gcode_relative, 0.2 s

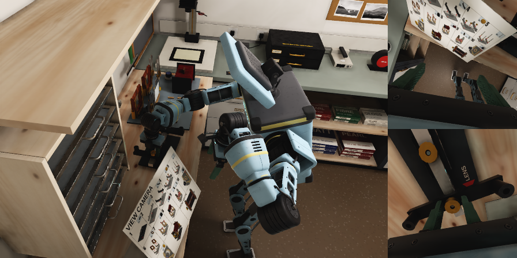R 566 -6 93, 0 0 -100, -90 43 0, 38. L 317 289 353, 26 0 -97, 0 -100 0, 110. Base. Camera 440 989 1175, -5 -73 -68, -100 4 3

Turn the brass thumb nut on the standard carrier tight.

T1 G91 G1 X0.0 Y0.0 Z0.0 A0.0 B0.0 C17.5 S38.0
